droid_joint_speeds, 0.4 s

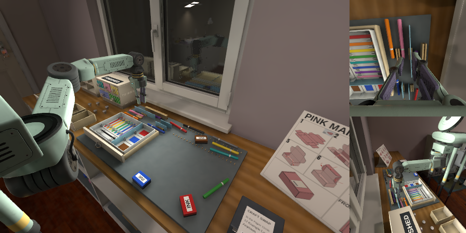R joints -62 107 99 66 71 89 -89, 781 305 119, 0 0 -100, 100 -7 0, 20. Torso joints 585. Base. Camera 207 -396 563, 67 51 -54, 61 -79 0

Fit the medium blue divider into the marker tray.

[0.05, -0.01, 0.02, -0.10, 0.00, 0.01, -0.05, 0.83, 0.000, 0.000, 0.000, 0.000]
